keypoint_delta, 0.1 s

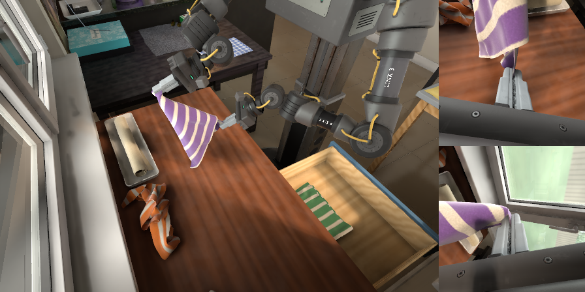R -182 430 586, -87 42 -24, -36 -89 -27, 2. L 9 634 649, -78 63 1, 2 0 100, 2. Camera 1606, -1 76 65, 100 1 0

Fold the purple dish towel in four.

R499501501497495498501503501 L511484507505506490506506499
